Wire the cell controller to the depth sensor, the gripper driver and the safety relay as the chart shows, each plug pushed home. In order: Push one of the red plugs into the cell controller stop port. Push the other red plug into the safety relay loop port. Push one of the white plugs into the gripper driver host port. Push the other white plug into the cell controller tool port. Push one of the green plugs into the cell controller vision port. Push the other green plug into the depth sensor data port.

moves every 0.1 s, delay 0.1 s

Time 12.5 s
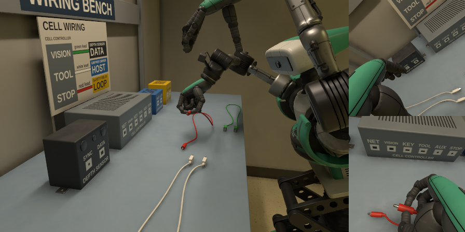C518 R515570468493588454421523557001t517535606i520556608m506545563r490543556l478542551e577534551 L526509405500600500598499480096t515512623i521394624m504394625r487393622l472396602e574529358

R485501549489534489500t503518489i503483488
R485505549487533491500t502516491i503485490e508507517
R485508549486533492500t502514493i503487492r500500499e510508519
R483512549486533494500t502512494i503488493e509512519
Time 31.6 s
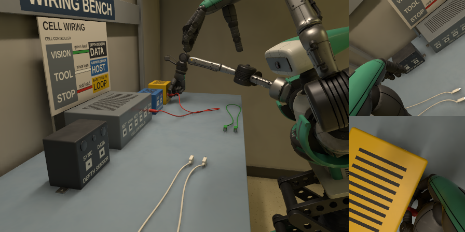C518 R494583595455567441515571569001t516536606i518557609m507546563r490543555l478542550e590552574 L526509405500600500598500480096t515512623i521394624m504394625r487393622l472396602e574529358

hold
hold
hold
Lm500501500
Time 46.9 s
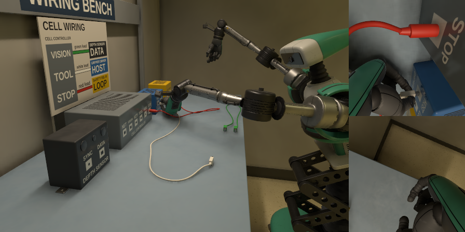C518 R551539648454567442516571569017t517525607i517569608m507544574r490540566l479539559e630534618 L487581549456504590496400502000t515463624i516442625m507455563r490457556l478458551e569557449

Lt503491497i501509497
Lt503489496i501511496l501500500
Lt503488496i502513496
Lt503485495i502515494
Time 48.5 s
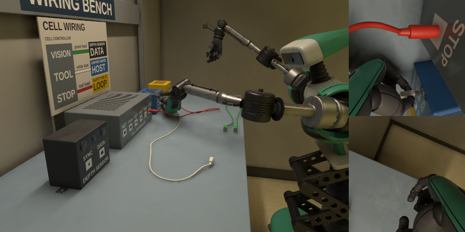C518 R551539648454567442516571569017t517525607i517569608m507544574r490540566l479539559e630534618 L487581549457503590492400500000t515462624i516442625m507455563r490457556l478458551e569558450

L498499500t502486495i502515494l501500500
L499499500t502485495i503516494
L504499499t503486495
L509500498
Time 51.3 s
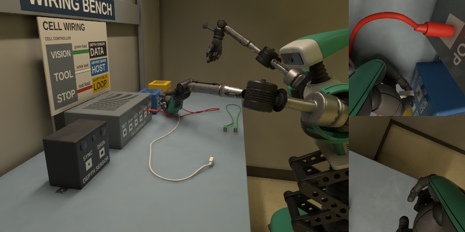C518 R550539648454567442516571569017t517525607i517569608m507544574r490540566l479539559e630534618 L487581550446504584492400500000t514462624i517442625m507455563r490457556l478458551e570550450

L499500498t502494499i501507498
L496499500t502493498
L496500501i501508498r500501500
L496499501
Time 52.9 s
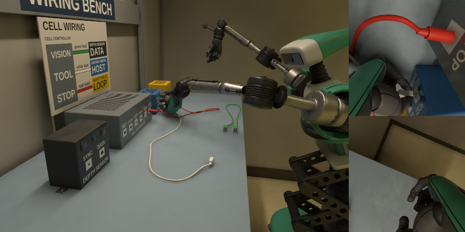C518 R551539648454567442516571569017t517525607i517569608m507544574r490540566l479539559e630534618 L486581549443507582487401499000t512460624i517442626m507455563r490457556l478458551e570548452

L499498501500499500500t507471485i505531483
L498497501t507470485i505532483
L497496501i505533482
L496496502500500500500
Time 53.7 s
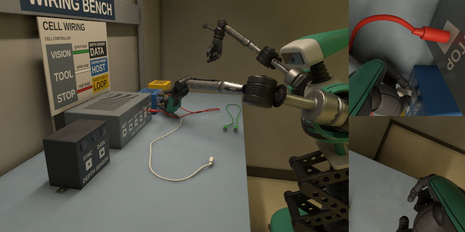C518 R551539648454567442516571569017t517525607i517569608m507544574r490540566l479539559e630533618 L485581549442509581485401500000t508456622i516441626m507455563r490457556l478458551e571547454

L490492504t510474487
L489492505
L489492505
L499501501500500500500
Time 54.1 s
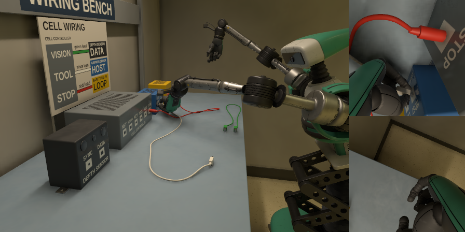C518 R551539647454567442516571569017t517525607i517569608m507544574r490540566l479539559e630533618 L484580549443510582484401501000t508454621i515439626m507455563r490457556l478458551e570548456

hold
hold
hold
hold
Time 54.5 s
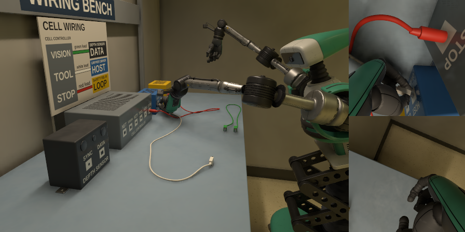C518 R551539648454567442516571569017t517525607i517569608m507544574r490540566l479539559e630533619 L484581549443511582484401502000t508455621i516440626m507455563r490457556l478458551e570548455

hold
L502500502t511477489i506532484
L507500501501499501500t510481492i504528488e502492494
L511500502t510484493i504525489e505485494
L512500499501499501500t510487495i503520492r500500499e506480495
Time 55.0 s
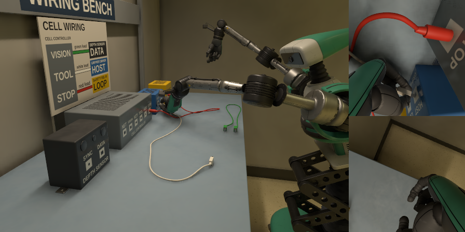C518 R550539648454567442516571569017t517525607i517569608m507544574r490540566l479539559e630534619 L486581549443509581484401501000t507456622i516441626m507455563r490457556l478458551e571546454

L512500498t509494499i501511497m500500499e506480495
Re501499500 L510502497501500501500t508495499i501507498e506484496
L506499498m500501500e503490499
Li501510497r500500501e500499499
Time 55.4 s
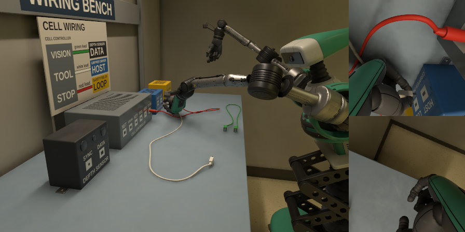C518 R551539648454567442516571569017t517525607i517569608m507544574r490540566l479539559e630533619 L490581549442507581486401499000t512461624i516441626m507455562r490457556l478458551e573539452

L500499500t504494499m500500501l501501501
Lm500500501r500501501
hold
R501499500
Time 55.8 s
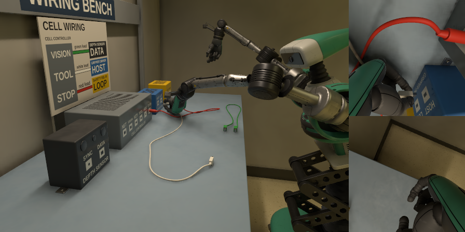C518 R551539648454567442516571569017t517525607i517569608m507544574r490540566l479539559e630533618 L491581549442507581486401499000t512462624i516442626m507455563r490457557l478459552e573538452

hold
hold
hold
Lm499500501r500500501
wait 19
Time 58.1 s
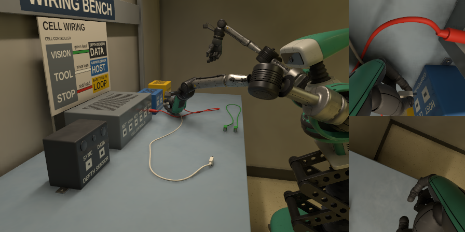C518 R551539648454567442516571569017t517525607i517569608m507544574r490540566l479539559e630533618 L491581549442507581486401499000t512462624i516442626m506455564r490458557l478459552e573538452

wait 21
L500500500501499500500
L500500502504494500500
L499501503508489500500
L498500503511485500500t504492498
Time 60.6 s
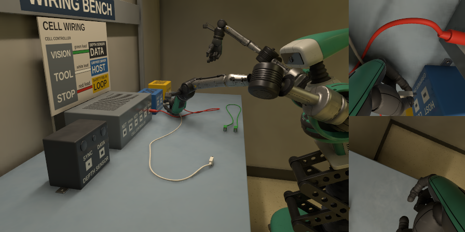C518 R551539648454567442516571569017t517525607i517569608m507544574r490540566l479539559e630533618 L490581549439505579486401496000t512462624i516442626m506455564r490458557l478459552e574536453

L496501500512484501500
L497501499508489501500
L499501499t504490497i502511496r500500499
L500500499t504492498i502509497
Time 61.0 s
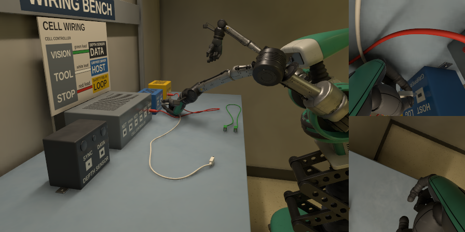C518 R551539648454567442516571569017t517525607i517569608m507544574r490540566l479539559e630533618 L489581550425494566490403479000t512462624i516442626m506455564r490458557l478459552e579528461

hold
hold
Lr500500501
hold
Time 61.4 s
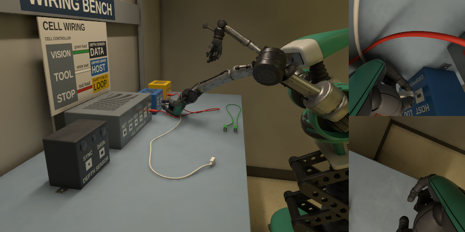C518 R551539648454567442516571569017t517525607i517569608m507544574r490540566l479539559e630533618 L488581549425494566490403479000t512462624i517442626m506455564r490458557l478459552e579528461

hold
hold
hold
hold
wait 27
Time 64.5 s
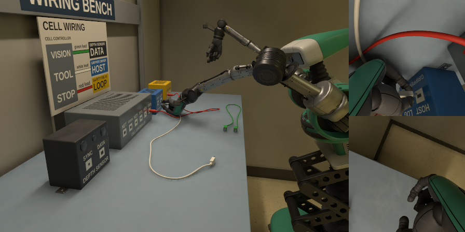C518 R551539648454567442516571569017t517525607i517569608m507544574r490540566l479539559e630533618 L488581549425494566489403479000t512462624i517442626m506455564r490458557l478459552e579528461

hold
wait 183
L499499500499503499500
L498498500497507498500
L497498499496510498500
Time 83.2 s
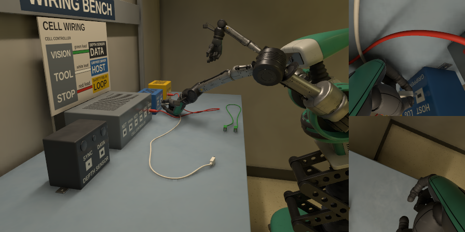C518 R551539648454567442516571569017t517525607i517569608m507544574r490540566l479539559e630533618 L489581549425494566489403479000t512462624i517442626m506455564r490458557l478459552e578528460

L496497499495511498500e489522485
L496497499496511498500
L496498498496509498500
L498499499
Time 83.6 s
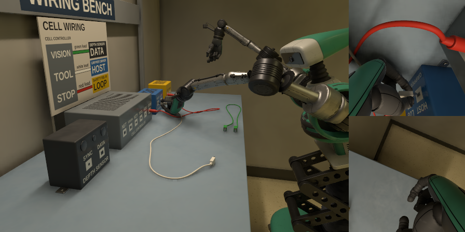C518 R551539648454567442516571569017t517525607i517569608m507544574r490540566l479539559e630533618 L488581550435501576484402487000t512462624i517442626m506455564r490458558l478459552e574537455

hold
hold
hold
hold
hold
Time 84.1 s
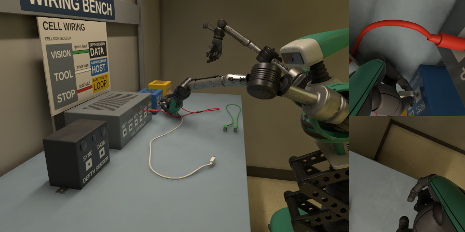C518 R551539648454567442516571569017t517525607i517569608m507544574r490540566l479539559e630533618 L487580549440504580481402491000t512462624i517442626m506455564r490458558l479459552e573539455

L501499500500501500500
hold
hold
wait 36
L499500500e498504498
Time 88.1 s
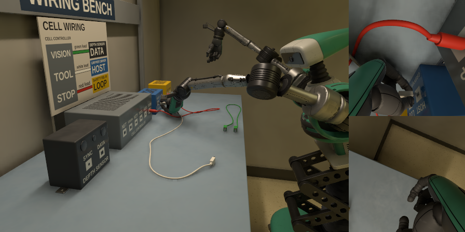C518 R551539648454567442516571569017t517525607i517569608m507544574r490540566l479539559e630533618 L487580549441504581481402491000t512462624i517442626m506455564r490458558l479459552e573539455

Le498505498
L498500500
L498499500e499504500
L498499501e498505501
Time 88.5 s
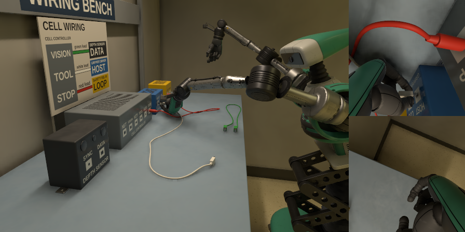C518 R551539648454567442516571569017t517525607i517569608m507544574r490540566l479539559e630533618 L486581549441504581481402491000t512462624i517442626m506455564r490458558l479459552e573540454

L498499500e499503501
L497500501e498504503
L496499501t504491497i501511497
Lt504489497i501512496r500499499
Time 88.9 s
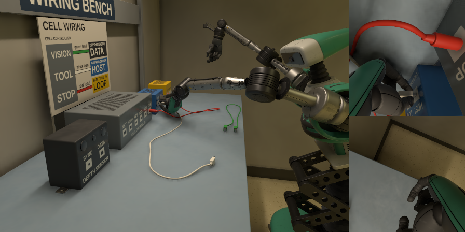C518 R551539648454567442516571569017t517525607i517569608m507544574r490540566l479539559e630533618 L486580549441504581481402491000t512462624i517442626m506455564r490458558l479459552e572542454

Lt504488496i501514495m500500499
Lt505487496i502515495l500499499
Lt505485495i503516494r499500499
Lt506481493i504520492
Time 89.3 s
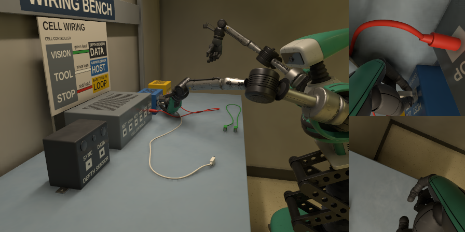C518 R551539648454567442516571569017t517525607i517569608m507544574r490540566l479539559e630533618 L485581549441504581481402491000t511461624i516442626m506455564r490457557l478459552e572542455

Lt507471487i506530485
Lt508468484i505534482
L497498500i503534481
Lt509469484
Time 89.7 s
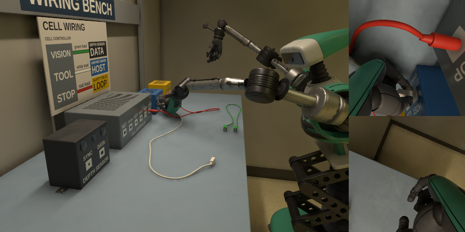C518 R551539648454567442516571569017t517525607i517569608m507544574r490540566l479539559e630533618 L485581549441504581481402491000t510459623i517442626m506455563r489457556l478458551e572542455

L497497501
L496497502
L495496502e498506503
L495496502e498506502
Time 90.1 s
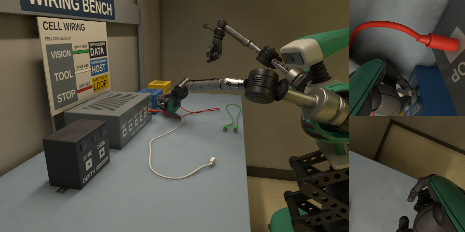C518 R551539648454567442516571569017t517525607i517569608m507544574r490540566l479539559e630533618 L485581549441504581481402491000t509458623i517442626m506455563r489457556l478458551e572543455

Le498504503
L495496502
hold
Lt511472486
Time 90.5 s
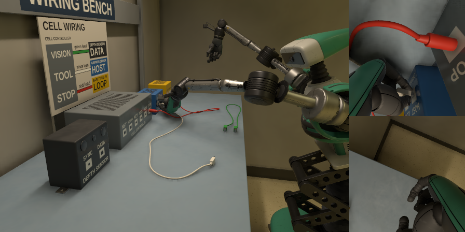C518 R551539648454567442516571569017t517525607i517569608m507544574r490540566l479539559e630533618 L485581549441505581480402492000t508457622i517442626m506455563r489457556l478458551e571544455

hold
hold
L495495502500499498500
L495494502499499495500
L495494502499499494500
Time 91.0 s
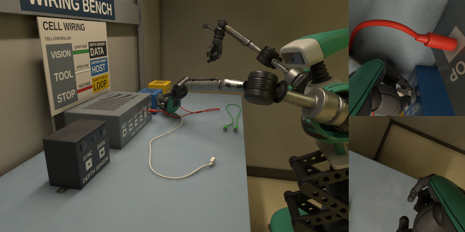C518 R551539648454567442516571569017t517525607i517569608m507544574r490540566l479539559e630533618 L485580549442507581477403492000t508457622i517442626m506455563r489457556l478458551e571544455

L495494502499499494500
L495493502500499495500
L495493502500499497500
L495494502500499499500
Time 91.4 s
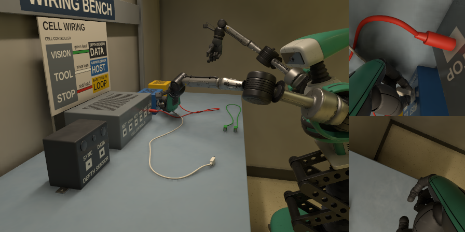C518 R551539648454567442516571569017t517525607i517569608m507544574r490540566l479539559e630533618 L484580549442514580468405494000t508456622i517441626m506455563r489457556l478458551e571545459

hold
Lt513474487i506536481
hold
L496495502t513475488i506534482
L498497502502499506500t513478490i506532484
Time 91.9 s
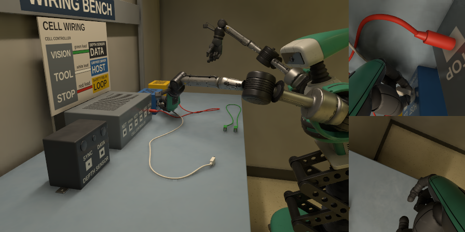C518 R551539648454567442516571569017t517525607i517569608m507544574r490540566l479539559e630533618 L484580549442516580467406495000t508456622i517441626m506455563r489457556l478458551e571545460

L501500501503500511500t513480492i505530486
L504501501504500511500t512481492i505529487
L507500500503500508500i505528488
L511499499i505526488
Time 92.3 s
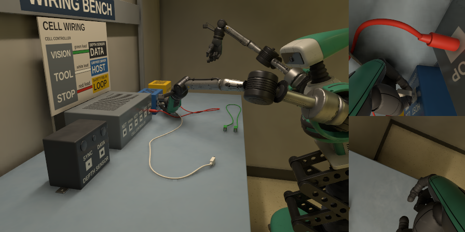C518 R551539648454567442516571569017t517525607i517569608m507544574r490540566l479539559e630533618 L485581549441506580479403491000t510459623i516442626m506455563r489457556l478458551e571544455

L513499498t508485495i503519493m500499499
L509500498t508491498i502512496r500499499
hold
Lt506489497i500512496
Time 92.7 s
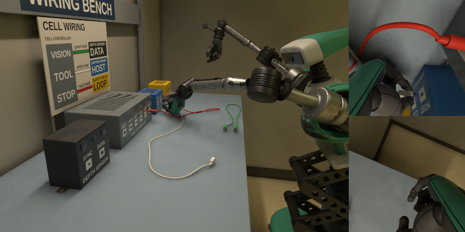C518 R551539648454567442516571569017t517525607i517569608m507544574r490540566l479539559e630533619 L489580549441504580481402491000t513462625i518443626m506454562r489457556l478458551e572541451

Lt503488496
hold
L503498499
L514493496t503489497i502512496e506485493
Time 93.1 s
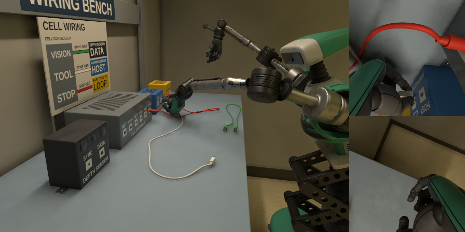C518 R551539648454567442516571569017t517525607i517569608m507544574r490540566l479539559e630533619 L489581549441504581481402491000t512462625i516442626m506454562r490456556l478458551e572541451

L525487492499502502500e513472486
L532483488493510508500
L532484485486518515500
L527487485482522519500t504487496i502514495
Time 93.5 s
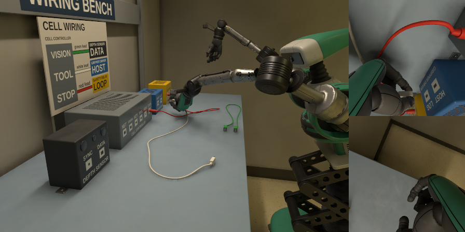C518 R551539648454567442516571569017t517525607i517569608m507544574r490540566l479539559e630533618 L500575545448505585488401499000t512462625i516442626m506454562r490456556l478458551e577533445

L522490486482524521500t504485495i502516494
L518492487482524521500t504483494i503517493
L516493487482524521500t504482494i503519493e504503483
L514494487482523522500t505480493i504520492e503506483
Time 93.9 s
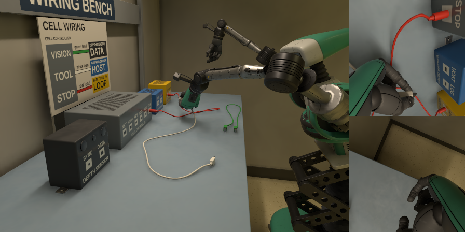C518 R551539648454567442516571569017t517525607i517569608m507544574r490540566l479539559e630533618 L510572539476517595522405523000t512462625i516443626m506454562r490456556l478458551e581529436

L513496486482522523500t505483494i503517494e503506483
L512496487483521523500t505481493i502519492e505503484
L513497487483521523500i499519492e505503485
L512500488483520524500t507481493i502519492e506503485
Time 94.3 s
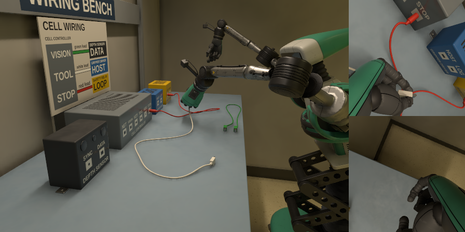C518 R551539648454567442516571569017t517525607i517569608m507544574r490540566l479539559e630533618 L516572533497538592560426532000t510461624i516443626m506454562r490456556l478458551e582531429

L511501489484519525500t508481493e505505485
L511504490485518526500e506505484
L512506490485518527500e505509483
L512510492486516527500e504511484
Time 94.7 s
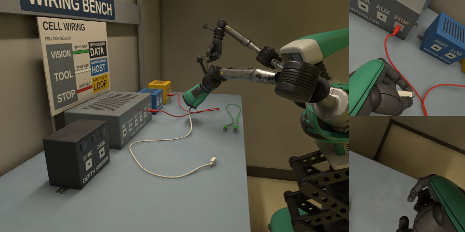C518 R551539648454567442516571569017t517525607i517569608m507544574r490540566l479539559e630533618 L521574528503559581589462525000t510461624i516443626m506454562r490456556l478458551e585533423

L510514493488513525500
L508517494492510519500
L506519496495507513500
L504519497497503507500t508483494i503516494
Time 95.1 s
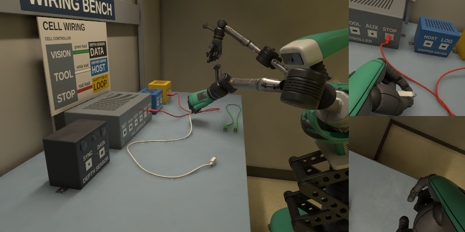C518 R551539648454567442516571569017t517525607i517569608m507544574r490540566l479539559e630533618 L524580525495571570599496511000t511461624i516443626m506454562r490456556l478458551e586537417

L502517499t508488496i502511496
L501510500t507490497i501510497
Li501510497m500501501r500501500
Lt503489497r500501501
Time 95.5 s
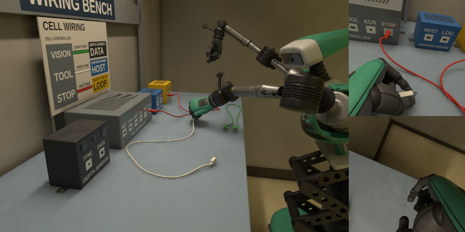C518 R551539648454567442516571569017t517525607i517569608m507544574r490540566l479539559e630533618 L525586524493572569600500510000t515462625i516442626m506454562r490456556l478458551e585540416

hold
hold
hold
hold
L500503499t501490497l500501501
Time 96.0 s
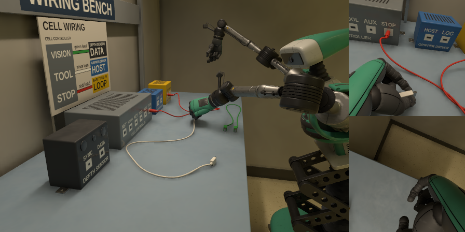C518 R551539648454567442516571569017t517525607i517569608m507544574r490540566l479539559e630533618 L525586524493572569599500510000t515462625i516442626m506455563r490457557l478458551e585540416

L500507499
L500509500
L501507500
L501505500e500499500
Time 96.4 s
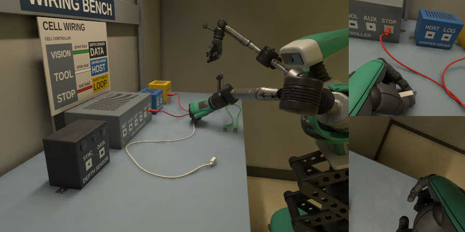C518 R551539648454567442516571569017t517525607i517569608m507544574r490540566l479539559e630533618 L524589524493572569599500510000t514462625i516442626m506455563r490457557l478459552e585541416

L501503500t501492498i502509497
Lt500497499i500503499
L500502500t500501500i500499500
Lt500502500
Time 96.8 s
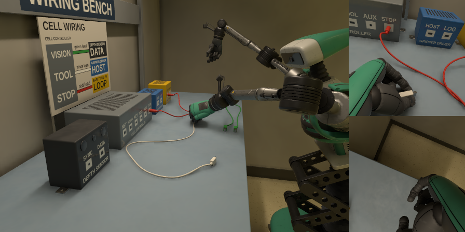C518 R551539648454567442516571569017t517525607i517569608m507544574r490540566l479539559e630533618 L525590524493572569599500510000t514462625i516441627m506455563r490457557l478459552e585541416

Lt500502500i500498500
Lt499503500i499498500
Lt499507500i499495499m500501502r500501501l500500501
Lt499509500i499494499m500501505r500502503l501502503
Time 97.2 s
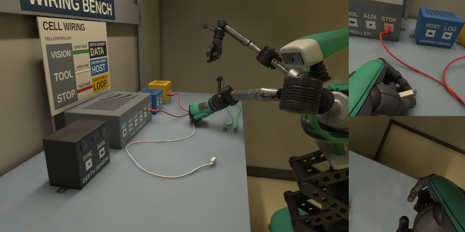C518 R551539648454567442516571569017t517525607i517569608m507544574r490540566l479539559e630533618 L524590524493572569599500510002t515464625i515440626m506455563r490458557l478459552e585541416

Lt499509500i499494499m500501504r500502507l501502503
Lt499506499m500502505l501502503
Li500498499m500500506l501501503
Lt500501500i500500499m500499506r500500503l501500505
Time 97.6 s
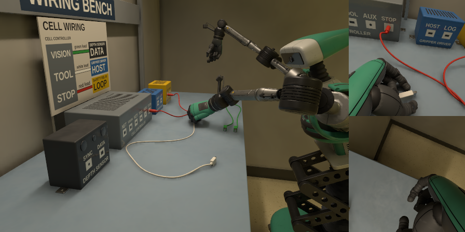C518 R551539648454567442516571569017t517525607i517569608m507544574r490540566l479539559e630533618 L524590524493572569599500510011t515472624i515435625m506458569r490460563l478461555e585541416

L500500499t500495499i500503499l500499503
L500499498497501500500t500488498i501510498m500499499r500500499l500499500
L499499496494501500500t501482495i502515496m500500497r500500497l501500497
L499498496493501500500t501488497i502511497l501499497
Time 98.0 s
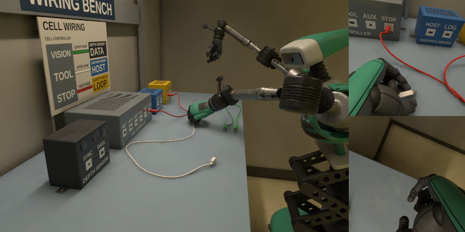C518 R551539648454567442516571569017t517525607i517569608m507544574r490540566l479539559e630533618 L524590523494574567600500509002t515465623i516440623m506456573r490460564l478461558e585541416

L499498496494501500500t501495499i501505499m500500497r500500497
L500498497496500500500t500501501i500499501m500500497r500500497l500500498e499500502
Lm500500497l500500498
L501500500t500499500i500501500m500500497r500499497l500500498
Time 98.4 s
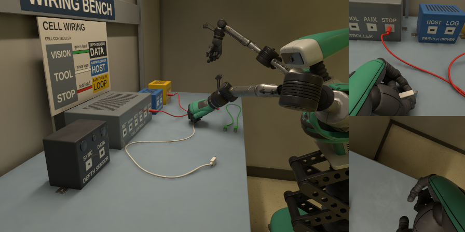C518 R551539648454567442516571569017t517525607i517569608m507544574r490540566l479539559e630533618 L524590522494579561600500509000t516464623i516441624m506456569r490460561l479460555e585539417

Lt500499500i499500500m500500497
Lm500500499r500498499l500499500
L500499498m500500501r500499501
L500500496t499500500l500500501
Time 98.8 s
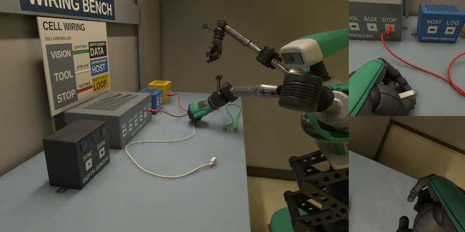C518 R551539648454567442516571569017t517525607i517569608m507544574r490540566l479539559e630533618 L524590522494579561600500509001t516464623i516441624m507456566r490459559l478459554e585540417

L501500495t500501500i500499500m500500502r500500502l501501501
L501500496i500499501m500500502r500501502l501501502
L500499497t500503501i500498501m500500503r500501502
Lr500501502l500500502
